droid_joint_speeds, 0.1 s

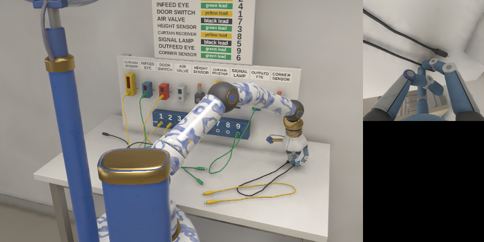R joints 44 56 -19 62 22 51 -18, 460 -524 22, 16 -17 -97, 66 -71 23, 14, tips 0 28 99, 8 0 142, -9 0 142. Torso joints 510. Base. Camera -794 -107 781, 91 2 -41, 1 -100 -2

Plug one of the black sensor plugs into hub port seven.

[-0.11, -0.34, -0.07, 0.22, -0.12, 0.14, -0.02, 0.92, 0.000, 0.000, 0.000, 0.000, 0.000, 0.000, 0.000, 0.000, 0.000, -0.001, 0.000, 0.000, 0.00]
